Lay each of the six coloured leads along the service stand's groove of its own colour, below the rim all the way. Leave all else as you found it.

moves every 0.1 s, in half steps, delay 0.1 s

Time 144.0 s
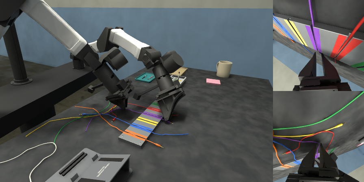C524 R492584406560580505542463583012 L531579380539563433543552574017

hold
hold
hold
hold
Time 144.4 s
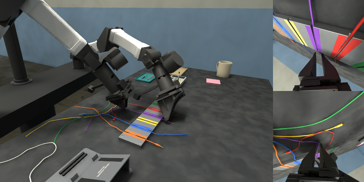C524 R492584406560580505542463583012 L531580381539563433543552574017

hold
L507502507
hold
hold
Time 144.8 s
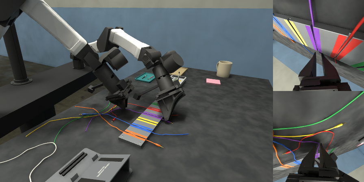C524 R492584406560580505542463583012 L531580380539563433543552574017

hold
hold
hold
hold
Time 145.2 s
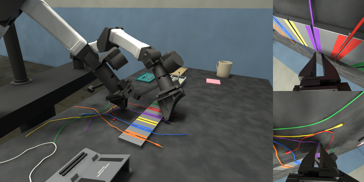C524 R492584406560580505542463583012 L531580381539563433543552574017

hold
hold
hold
hold
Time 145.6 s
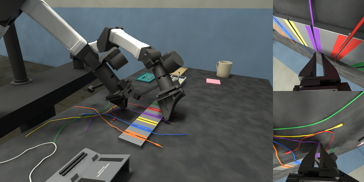C524 R492584406560580505542463583012 L531580381539563433543552574017

hold
R497488505500498500500 L506488511
R495470505500496500500 L503474516502496500500
R472456503494486503500 L498454519501486504500
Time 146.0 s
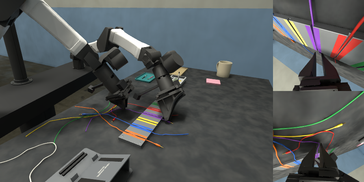C524 R492583406560580505542463583012 L531579381539563433543552574017

R444446505489470506500 L495434515500472510500
R413438505481444508500 L489420518498450519500
R386440500471422510509 L476426523499432527504
R368448493467408510500 L443450532507422533500
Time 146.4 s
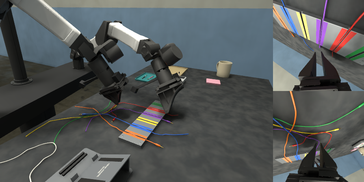C524 R482576406555583510526472592012 L530572384545567441525554581017

R359458487465400511500 L414476539515418536500
R364466482469402510500 L391500556525422532500
R373470478473406509500 L382514572531428524500
R388474477481416508500 L386512585536438517500
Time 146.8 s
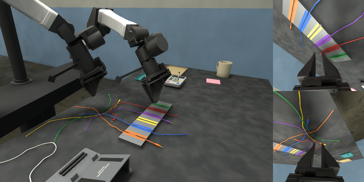C524 R461568405542589520473491596021 L518568390550581470474547584021

R400476479485424505500 L397502587538448509500
R415482482488434502500 L406490584537460501500
R426486486492444502500 L418484583536470495500
R440490487496454503500 L434478570529480492500
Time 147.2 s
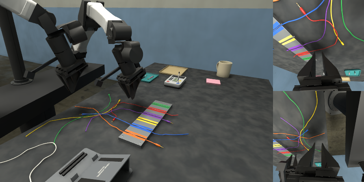C524 R440564401525593526427501568021 L495572406544589512437521575021

R453492489496462503500 L446478557523486491500
R466494492498474502500 L463480540517490493500
R473496495498482502500 L479480527511494494500
L490484512
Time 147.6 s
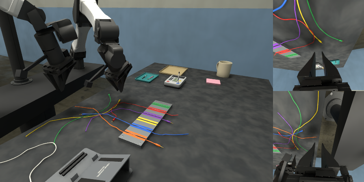C524 R430562398516594529410502543021 L482570419543583536428508568021

hold
hold
hold
L500510500503500495500
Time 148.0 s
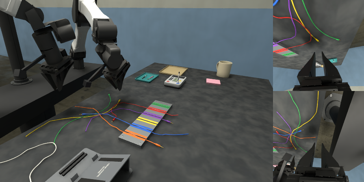C524 R429561398515595529408502540021 L481569421543581538427507568021

L500530500507502495500
L500550500511506492500
L498562502513506491500
L497564505511504494500
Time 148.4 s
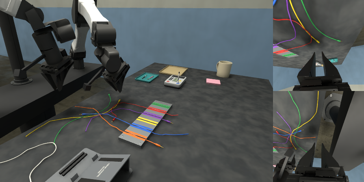C524 R429561398515595529408502540021 L481572420546580539428508569021

L496556503507502497500
L498542502504502497500
L498530502
L499522504
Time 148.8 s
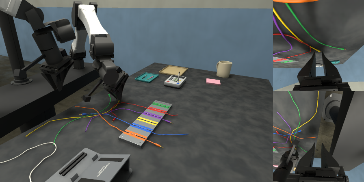C524 R429561398515595529408502540021 L481581420549576542430507571021

L497520505
L497520505
L499520504
L499524504
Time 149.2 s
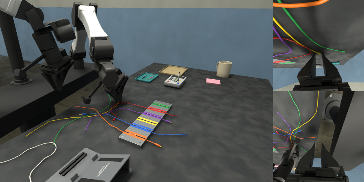C524 R429561398515595529408502540021 L481584420550576541430508571021

L497526505
L497526505
hold
L497528505504500501497
L497528505504500501496
hold
L498528502502500502497
